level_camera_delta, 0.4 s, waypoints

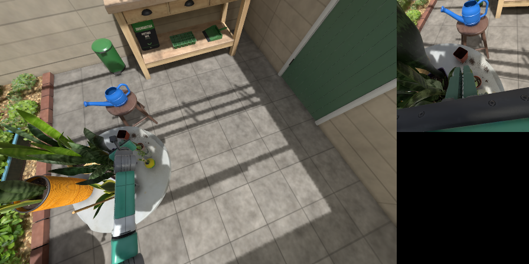R -407 679 200, -52 63 58, 74 0 67, 4. Camera 1524, 0 93 36, 100 0 0

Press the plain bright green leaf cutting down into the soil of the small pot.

R503500501499504500503
